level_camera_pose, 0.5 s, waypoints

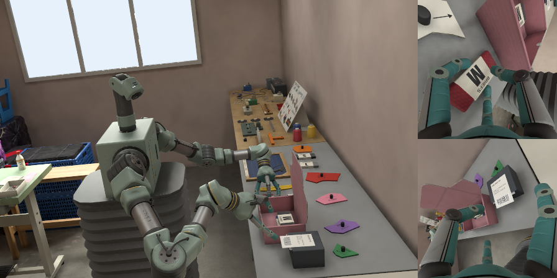R 124 723 1260, 74 57 35, -52 82 -25, 117, tips 0 -15 146, 80 46 142, -80 47 142. L 182 900 1725, 0 64 -77, 1 -77 -64, 50, tips 0 15 146, 36 -21 148, -36 -21 148. Base. Camera 934, -3 32 95, 99 11 0
R531681565574557535448582475117t500500500i500500500m500500500 L545725681500564423501423436050t500500500i500500500m500500500 B500500500

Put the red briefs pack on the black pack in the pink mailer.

R531681565574557535448582475116m501499500 L545725681500564423501423436032i493503500m506503500
